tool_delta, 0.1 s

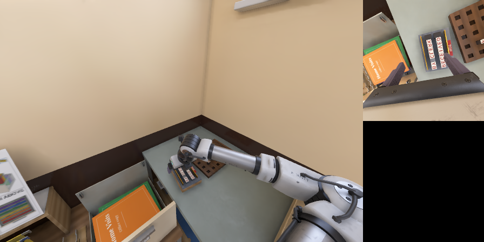R -9 491 411, -19 91 36, 88 0 47, 100. Base. Camera 1430, 0 49 87, 100 0 0

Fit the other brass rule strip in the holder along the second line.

done
